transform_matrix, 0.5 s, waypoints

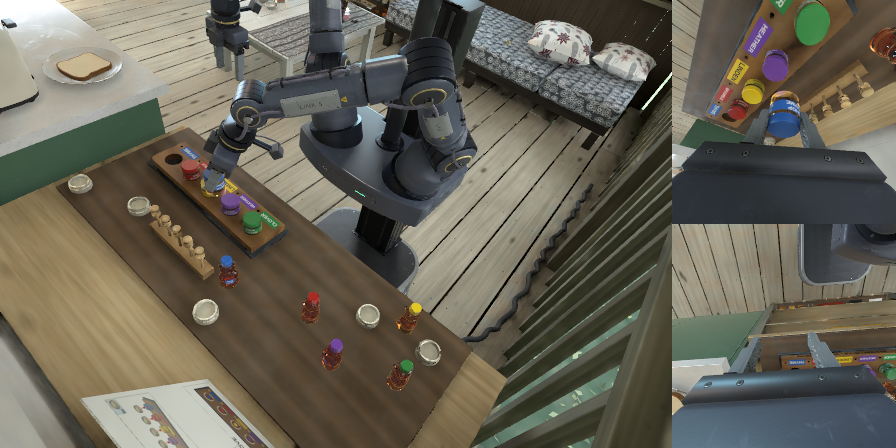R 272 -370 999, 0 0 -100, -1 100 0, 68. L 526 -114 942, 24 -32 -92, 81 59 0, 43. Base. Camera 888 457 1577, -55 -35 -75, -66 74 13
right matrix: -1.000 -0.011 -0.003 0.272 -0.011 1.000 0.001 -0.370 0.003 0.001 -1.000 0.999; gripper: 0.068
left matrix: -0.537 0.810 0.235 0.526 0.742 0.586 -0.325 -0.114 -0.401 0.000 -0.916 0.942; gripper: 0.043
base: 0.000 0.000 0.000

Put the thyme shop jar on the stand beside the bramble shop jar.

right matrix: -1.000 -0.010 -0.003 0.272 -0.010 1.000 0.000 -0.371 0.003 0.000 -1.000 0.999
left matrix: -0.557 0.792 0.248 0.501 0.723 0.610 -0.324 -0.295 -0.408 -0.001 -0.913 0.927; gripper: 0.033
